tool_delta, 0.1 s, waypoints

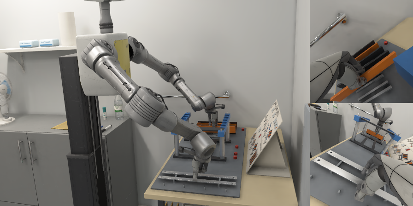R 140 649 1270, -20 98 6, 30 0 95, 18, tips 16 26 122, 17 75 124, 7 47 81, -11 44 71. L 336 620 1876, 1 100 2, -31 2 -95, 3, tips 17 -40 134, 25 -59 136, 7 -59 135, -12 -58 132. Base. Camera 687, -1 23 97, 100 6 0

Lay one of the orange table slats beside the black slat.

R500500500500500500499t500500500i500500500m500500500r500500500 L500499450485500500497t502479492i498511496m500505498r500503499 B500500500
